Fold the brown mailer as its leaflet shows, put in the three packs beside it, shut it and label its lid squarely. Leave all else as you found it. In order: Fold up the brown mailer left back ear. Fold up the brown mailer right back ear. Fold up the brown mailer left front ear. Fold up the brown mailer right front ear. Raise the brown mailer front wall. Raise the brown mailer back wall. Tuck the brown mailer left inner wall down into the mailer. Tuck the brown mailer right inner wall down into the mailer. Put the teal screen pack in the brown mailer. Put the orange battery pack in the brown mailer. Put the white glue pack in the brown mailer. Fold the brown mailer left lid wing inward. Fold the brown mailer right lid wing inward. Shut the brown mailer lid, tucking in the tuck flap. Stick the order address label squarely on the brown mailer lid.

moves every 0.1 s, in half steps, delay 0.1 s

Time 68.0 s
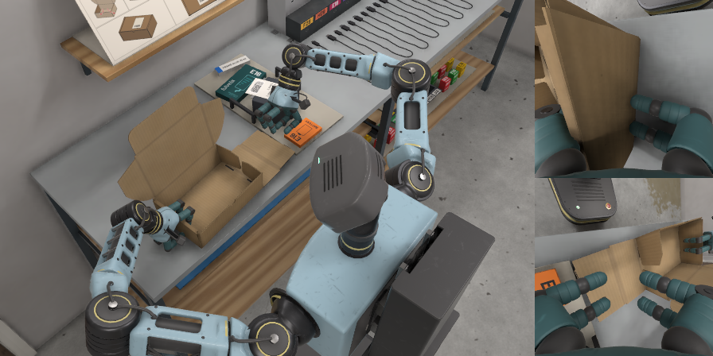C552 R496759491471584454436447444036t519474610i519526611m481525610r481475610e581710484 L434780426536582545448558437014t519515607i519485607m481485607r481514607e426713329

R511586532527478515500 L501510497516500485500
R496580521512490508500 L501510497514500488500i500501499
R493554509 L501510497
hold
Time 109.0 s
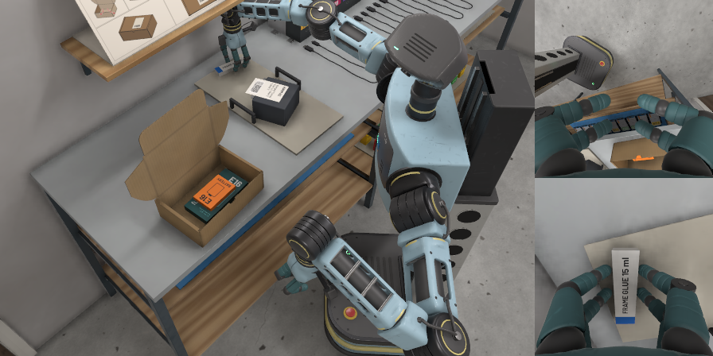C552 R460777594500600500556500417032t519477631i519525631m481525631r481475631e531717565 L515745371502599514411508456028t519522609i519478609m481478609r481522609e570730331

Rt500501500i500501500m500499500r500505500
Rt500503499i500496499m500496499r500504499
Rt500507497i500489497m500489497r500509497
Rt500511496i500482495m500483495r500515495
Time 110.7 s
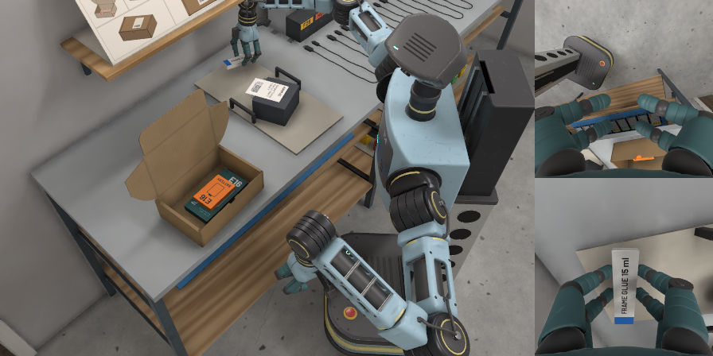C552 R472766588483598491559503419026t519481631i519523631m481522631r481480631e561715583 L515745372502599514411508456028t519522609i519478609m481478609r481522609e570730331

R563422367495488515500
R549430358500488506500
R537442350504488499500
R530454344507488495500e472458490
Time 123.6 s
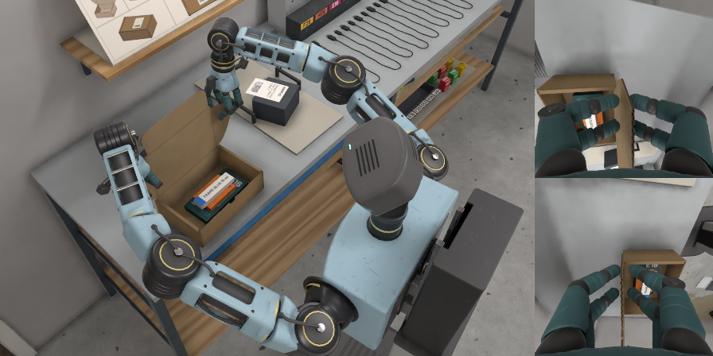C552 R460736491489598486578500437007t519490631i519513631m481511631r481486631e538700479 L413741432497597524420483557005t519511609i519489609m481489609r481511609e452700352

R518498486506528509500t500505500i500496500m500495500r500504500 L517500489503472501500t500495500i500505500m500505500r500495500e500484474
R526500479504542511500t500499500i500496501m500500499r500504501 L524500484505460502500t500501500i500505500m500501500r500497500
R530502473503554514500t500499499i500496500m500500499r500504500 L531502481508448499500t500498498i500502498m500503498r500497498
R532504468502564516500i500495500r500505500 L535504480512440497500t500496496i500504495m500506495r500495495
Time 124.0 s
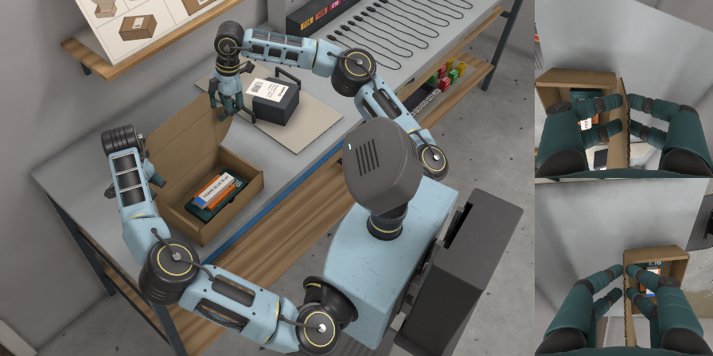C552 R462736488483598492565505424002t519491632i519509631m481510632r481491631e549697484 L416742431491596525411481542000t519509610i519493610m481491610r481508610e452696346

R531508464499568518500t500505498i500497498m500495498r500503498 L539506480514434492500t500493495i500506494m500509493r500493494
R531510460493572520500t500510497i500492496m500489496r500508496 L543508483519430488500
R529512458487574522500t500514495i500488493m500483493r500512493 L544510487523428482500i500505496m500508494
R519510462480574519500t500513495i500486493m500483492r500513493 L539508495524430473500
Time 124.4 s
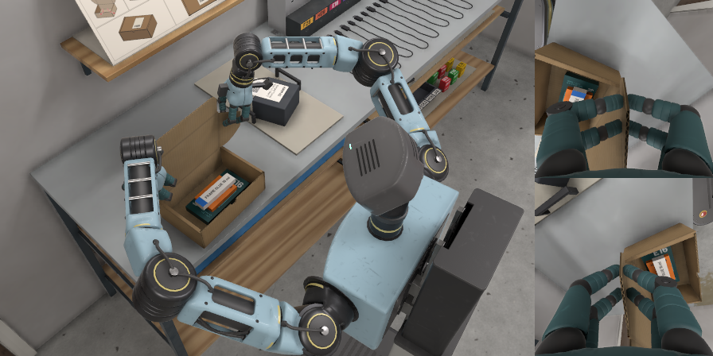C552 R467737483470595501529511405000t519492631i519506630m481509631r481494630e561695489 L422743428484594529402483503000t519507608i519493608m481493609r481507609e452694337

R511508468470572516500i500486492r500513493 L533506502525432464500
R502506473465570514500t500511495i500485492e519498503 L527504509525434460500e500500485
R497504475461566516500i500486493r500514493e519498503 L526502511526436462500
R495504476462562517500 L523502514527438465500
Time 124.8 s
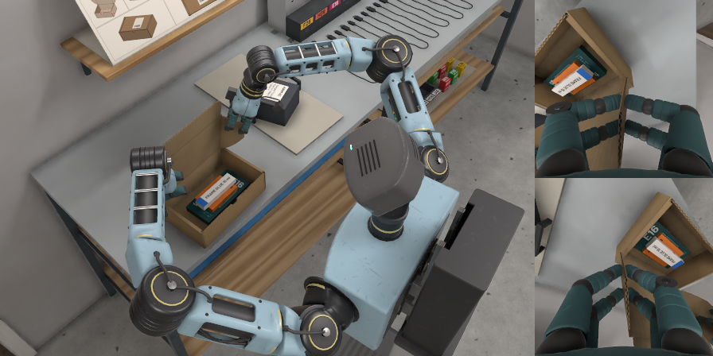C552 R469739477461592501486495401000t519493631i519507630m481508631r481494630e566694490 L428744428489592537408505462000t519507608i519493608m481493609r481507608e452693332

R494502479462558519500 L521500515529442469500
R493502481465552520500 L517500517528448474500t500497499
R493502483470544521500 L515498516527456476500
R496500489481528516500 L511500511519472484500
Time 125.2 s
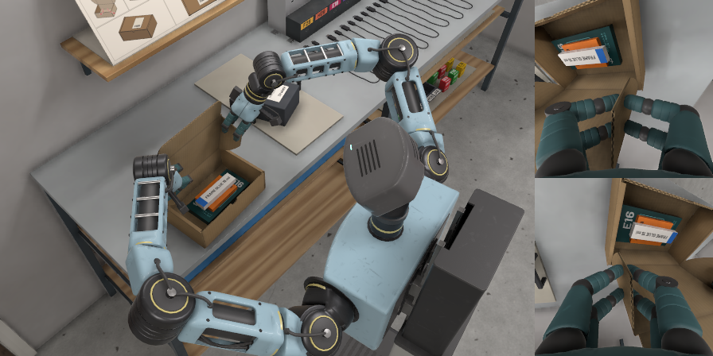C552 R467739474451587497456472415000t519493630i519508631m481508631r481494630e570695491 L431744431491587549428528436000t519507608i519492609m481492610r481507608e452693329

R498500494490514508500 Li500508494m500508492
R499500498497504503500
Rt500509496i500483491r500513493
hold
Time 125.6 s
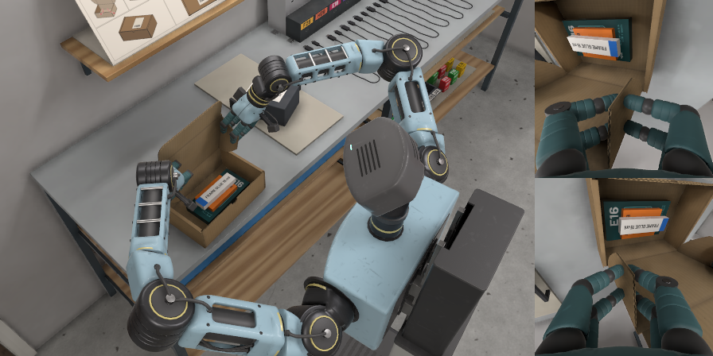C552 R467739473446584497449464422000t519494630i519508631m481508631r481494630e571696492 L432744432491584553436536432000t519507608i519491609m481492610r481507608e452694327

R501500497501498504500t500508497i500485492m500486493r500511495 L504500500501502504500t500497499i500507494m500508493r500495497
R513508490506498515500t499506498i500488494m500488495r500508497 L515508494511500511500t500498499i500506495m500507493r500496498
R527518483511496528500t499505499i500489495m500490496r500507498 L526516485523500519500t500499500m500506494r500497499
R536530477517492538500t500504499i500490496m500492497r500506498 L535524480535504527500i500505496m500505495r500497500
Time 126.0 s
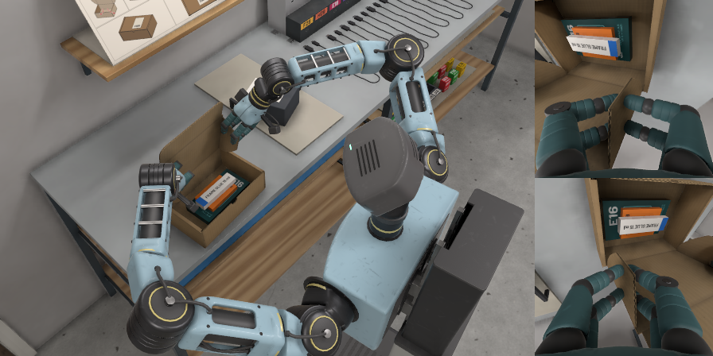C552 R468740472441580499452463420000t519493631i519508631m481509631r481494630e575697493 L433745431486581557435536433000t519507608i519491609m481492610r481507608e453693324

R538536476520488546500t500504499i500491496r500504498 L534530478540512531500t500499501i500504496r500498500e503530426
R534540478523482547500t500503498i500492496m500492496 L530534479540518536500m500505495r500499500e494558427
R530544479525478546500t500503499r500503499e568576518 L527538481538522536500i500504496m500505495r500499500e487586430
R526542483525478542500i500492496m500493496r500503499e558584516 L523536482534522536500r500499501e489596440
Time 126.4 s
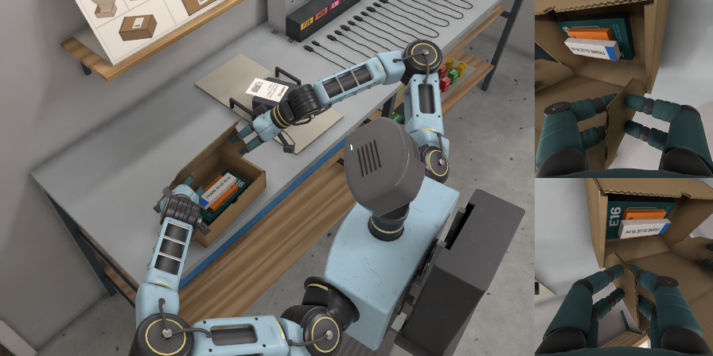C552 R473746469423564502467463413000t519493631i519509632m481509632r481493630e585703495 L437749428478564573425537445001t519508609i519491610m481491610r481508608e453697314

R523538488525480535500t500503499i500493496m500494497r500503499e549578509 L518534486528520532500t500499500i500504497m500504497r500499501e493590449
R516526491518488523500 L513522490518514523500t500499500i500502499m500501499
Rr500503500 L507512495t500501500i500499499m500499500r500501500
Ri500492497m500494498 Lt500503500i500497499m500497499r500503500
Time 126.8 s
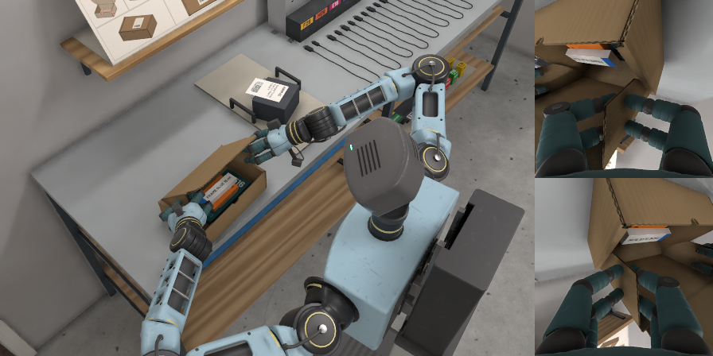C552 R477751467412548502482470406001t519492631i519510631m481509631r481492630e594716497 L440754426477548585414530459002t519508609i519489611m481490611r481509608e452713304

L498502501501500502500t500506500i500495499m500495499r500505500
R498500501500498500500i500493497 Lt500516500i500485499m500485499r500517501
Rt500503499 Lt500518502i500486501m500485501r500518503
Lt500515502r500512503
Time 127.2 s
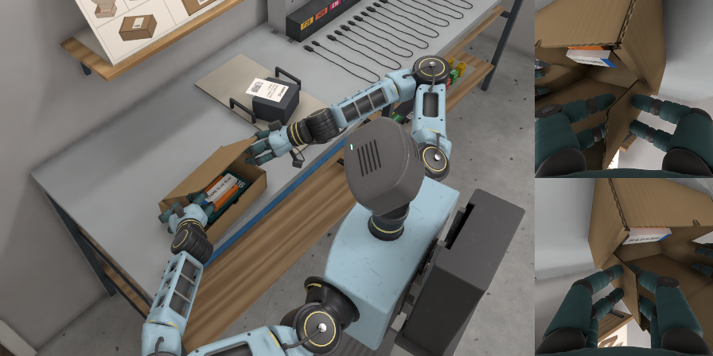C552 R477751467412547501483471406001t519492631i519510631m481510632r481493630e595716497 L440754426476548585414530459029t519523609i519478610m481478610r481522609e452713304

Lt500505501r500505501
Lt500501500m500498500
R500500500
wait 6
L521482483506516493500e514502471
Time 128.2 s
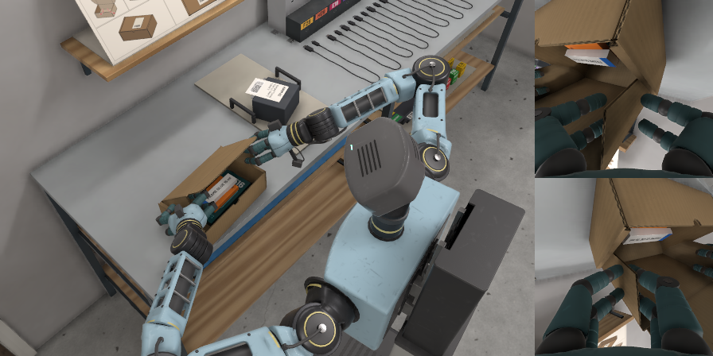C552 R477751467412548501483471406001t519492631i519509631m481510632r481493630e594716497 L440754426476548585414529459036t519526610i519473611m481473611r481526610e452713304

L539466467509532486500e527506448
Rm500492496r500501499 L544458454517542483500e536518434
L535464452521542483500e535540436
L518470448515540490500
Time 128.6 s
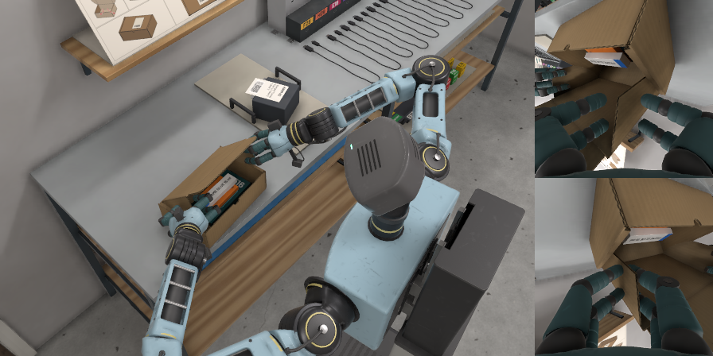C552 R477751467412548501483471406001t519492631i519509631m481510632r481493630e594716497 L446750421495544589411538476036t519526610i519473611m481473611r481526610e457716294

L500470442493542505500
L491464435470546523500t500496499i500503498m500503498r500496499
L492462436453550534500
L499460442447550539500m500504499
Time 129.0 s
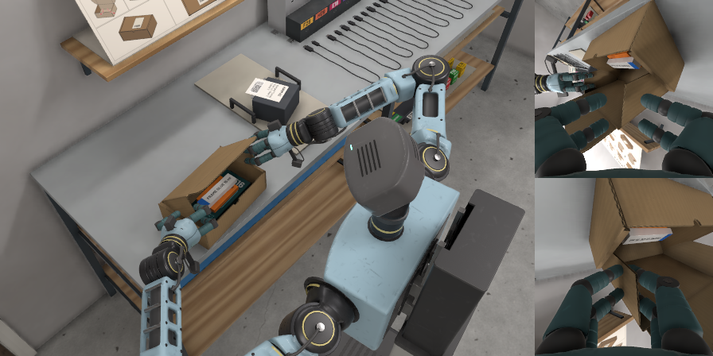C552 R476751467412548501483471406001t519492631i519509631m481510631r481493630e594716497 L446745411514550586406533496033t519524610i519474610m481475610r481525610e459719290

L514458455444550542500t500494499i500504499m500504499r500494499
L533456470444548542500i500505500m500505500
L552454486444548544500t500495500i500505500m500505500r500495500
L567454501444548542500t500495500i500505500m500505500r500495500e478410591
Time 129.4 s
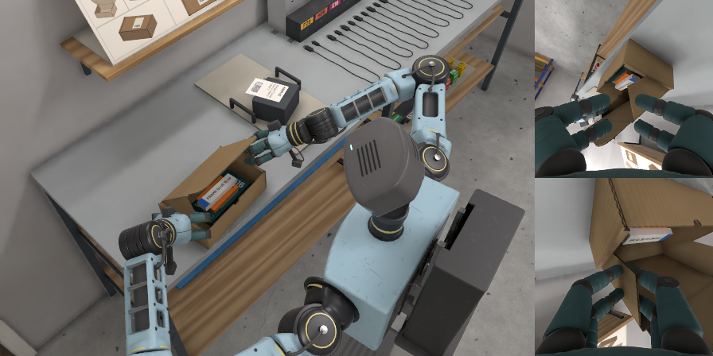C552 R476751467412548501483471406001t519492631i519509631m481510631r481493630e594716497 L448739403520575563402514514024t519519609i519478609m481479609r481520609e457713296

L578452518444548542500t500495500i500505500m500505500r500495500e484400612
L585454541445548541500t500495500i500505500m500505500r500495500e496392640
L587456577449544540500t500495500i500505500m500505500r500495500
L586462612456540535500t500495500i500505500m500505500r500495500
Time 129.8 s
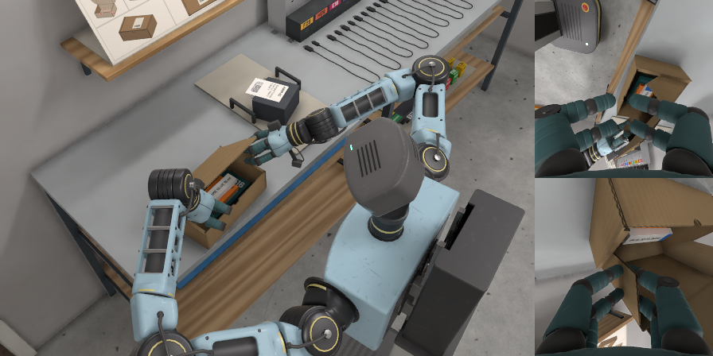C552 R476751467412548502483471406001t519492631i519509631m481510631r481493630e594716497 L462731406510596526410498543011t519512609i519485609m481485609r481513609e454692321

L585472636464532527500t500495500i500505500m500505500r500495500
L579484639474524521500t500495500i500505500m500505500r500495500
L565496618486514512500t500496500i500505500m500505500r500495500
L545504585i500505500m500505500r500496500
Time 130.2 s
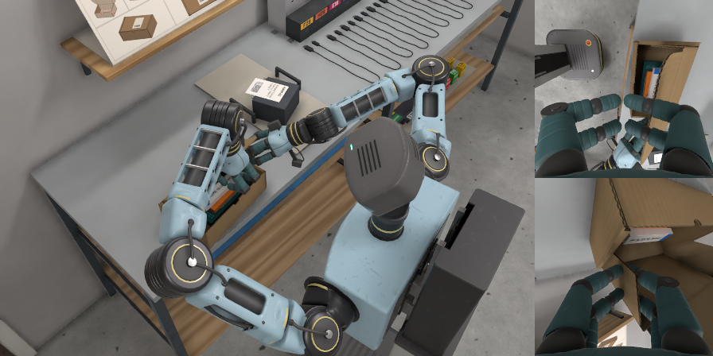C552 R477752467412548501483471406001t519492631i519509631m481510632r481493630e594716497 L475726428497600504420495560000t519506609i519490609m481491609r481508609e463683354

L525506546t500499500i500503500m500502500r500499500
Lt500498499i500503498m500503498r500497498
Lt500497498
hold
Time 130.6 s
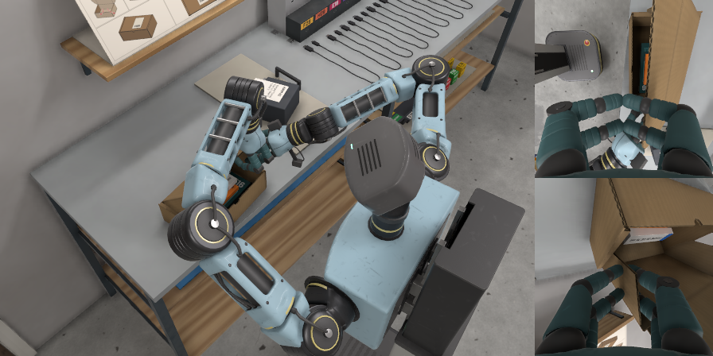C552 R477752467412548501483471406001t519492631i519509631m481510632r481493630e594716497 L479727436496600503421495561000t519505610i519492610m481493609r481506610e466683360

hold
L501504502500496500500
Rt500502500i500495498m500494498 L501510502500494500500t500499499
Rt500501500i500498499m500498499r500501500 L501510502500494500500i500502498m500502498
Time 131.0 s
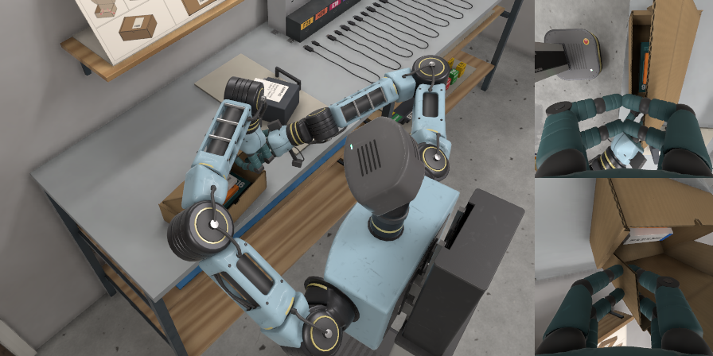C552 R477752467412548501483471406001t519492631i519509631m481510632r481493630e594716497 L479727436496600503420495560000t519504609i519492609m481493609r481506609e466683360

Rt500499500i500501500m500501500r500499500
Rt500497500i500503500m500503500r500496500
Rt500494500i500505500m500505500r500494500 Lr500498498
Rt500482500i500515500m500516499r500482501
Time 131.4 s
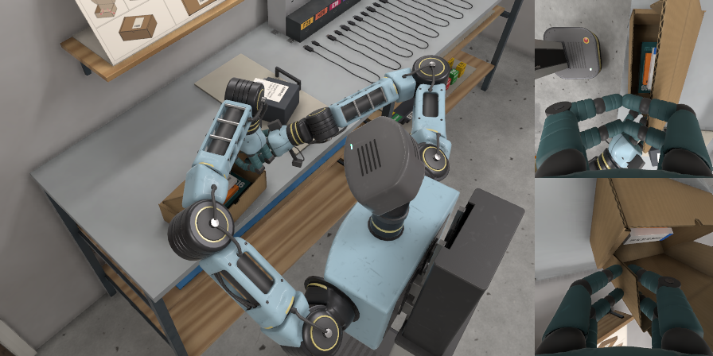C552 R477752467412548501483471406007t519489631i519512631m481514632r481490630e595716497 L480729437496600503419495558000t519505609i519492609m481493609r481506609e466683361

Rt500477499i500518499m500518499r500480501
Rt500485499i500515499m500513499 Lt500497498i500505497m500504497r500495497
Rt500494500r500491500 Lt500493494i500511491m500511491r500489491
Lt500490490i500516485m500516485r500484485
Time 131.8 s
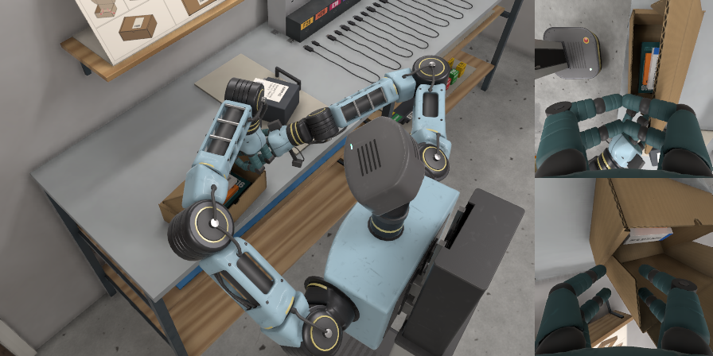C552 R477752467412548501483470406044t519469631i519529631m481530631r481471631e595716497 L479729437496600503419495558000t519504608i519493609m481494608r481505608e466683361

Ri500501500 Lt500490491i500516486m500516486
Lt500490492m500515487r500485487
R505496496498496501500
R525484486493480503500
R546468475483460507500
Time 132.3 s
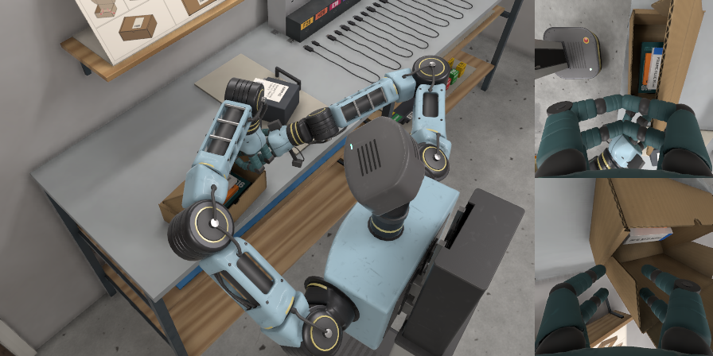C552 R477751467412547500484470406045t519469631i519531631m481531631r481470631e596717496 L479729437496600503419495558000t519503607i519494608m481495608r481504608e466683361

R560462478477452512500
R563466490474452517500t500498500i500503500m500503500r500497500
R542478520474456517500t500493500i500507500m500507500r500492500
R516486550474460517500i500507500m500507500r500493500 L499500498
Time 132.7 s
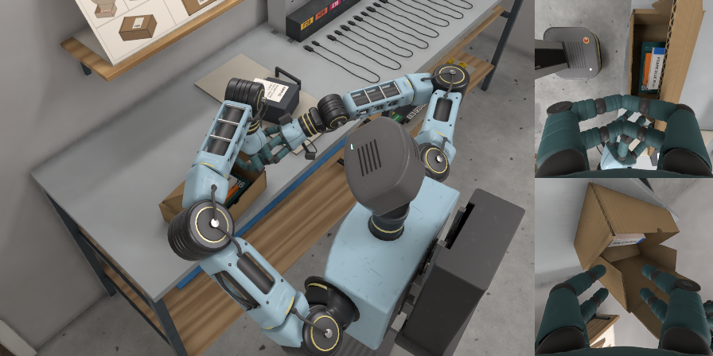C552 R487747464413541471510458410048t519468631i519532631m481532631r481468631e611724492 L480729437496600503419495558000t519503607i519494608m481495608r481504608e466683361

R495492573472462516500
R469500584471464507500
R433512585468468491500e376478541
R397526582469472476500e324476540
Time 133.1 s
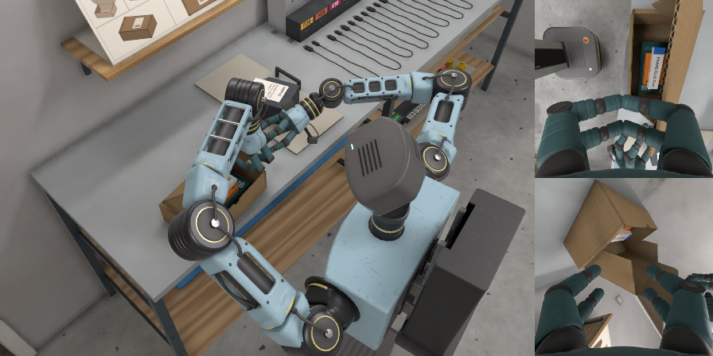C552 R487746474419530449530447421059t519462631i519537631m481537631r481463631e607723493 L480728437496600503419495558000t519503607i519494608m481495608r481504608e466683361

R375540576468476463500
R372542562471480460500
R377538538476484462500
R386532511482486466500
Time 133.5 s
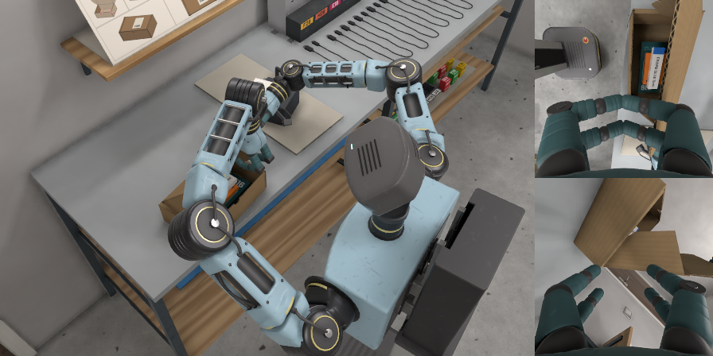C552 R469752488435531431531428438059t519462631i519538631m481538631r481462631e575720498 L480728437495600503419494558000t519503607i519494608m481495608r481504608e466683361

R398524461488492477500
R409516413
R437510396
R462508405
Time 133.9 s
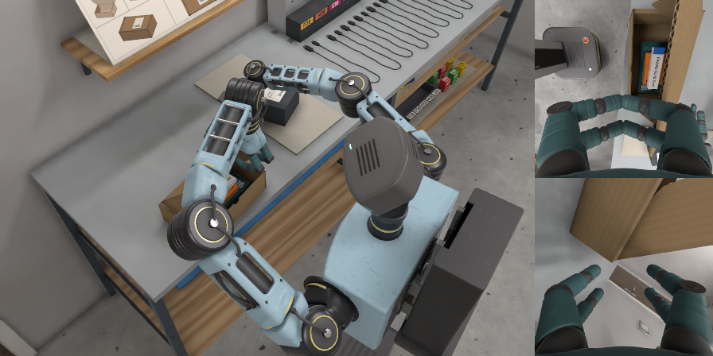C552 R450757484446534423524418447059t519462631i519538631m481538631r481462631e547724490 L479729437495600503419494558000t519503607i519494608m481495608r481504608e466683361

R486506439
hold
hold
hold
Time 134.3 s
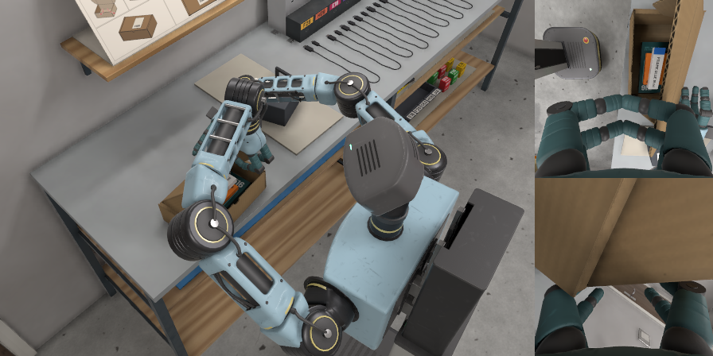C552 R445758472445534424523418447059t519462631i519538631m481538631r481462631e547723490 L479729437496600503419495558000t519503607i519494608m481495608r481504608e466683361

R501500497
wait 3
R499500496
Ri500501501
hold
hold
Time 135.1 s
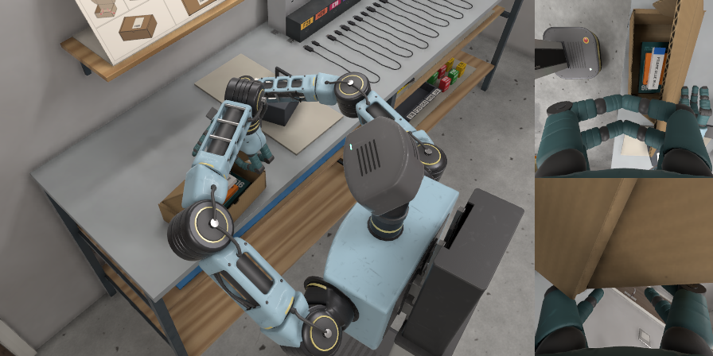C552 R445758472445534424523418447060t519462631i519539631m481538631r481462631e547723490 L479729437496600503419495558000t519503607i519494608m481495608r481504608e466683361

hold
R501498497500498500500 L512524491508500510500
Ri500499500 L520548486514498518500e496486474
L522572485519498527500
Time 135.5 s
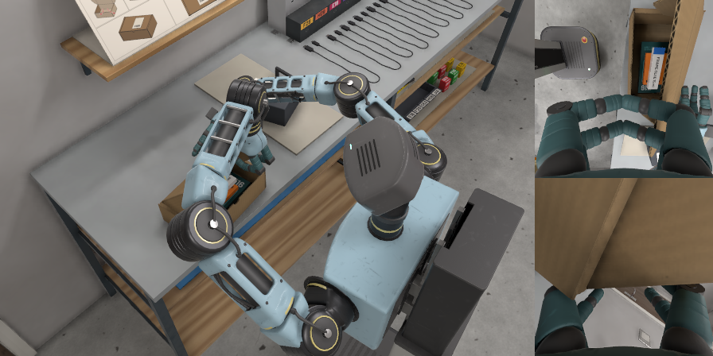C552 R445758472446534423523418447060t519462631i519539632m481538631r481462631e546724490 L481732436491599507419489558000t519503607i519494608m481495608r481504608e466682359

L514582488521498530500
L501586497524500533500
L490588506524500533500
R503504497t501504500 L476586516522500532500
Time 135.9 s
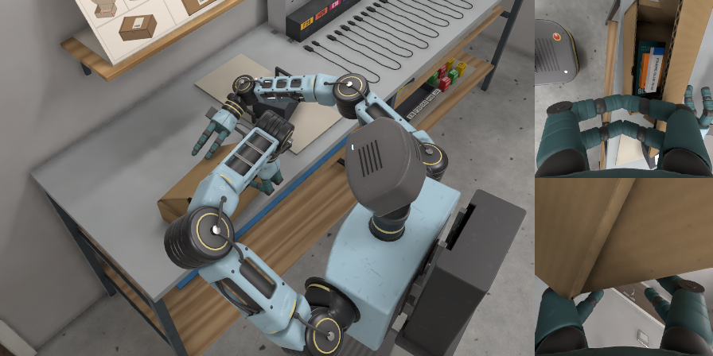C552 R445758472446534423524419447064t518459631i519538632m481538631r481462631e545724489 L482744435471593521424464554000t519503607i519494608m481494608r481504607e467679355

R505504496500500500500t501505500 L471582520520500529500
Rt501503500i500495499m500495500r500505500 L465570525517500526500
R506502493503498503500i500493499m500494500r500506500 L465560525515500522500
R508502493507496508500 L474550517506500509500
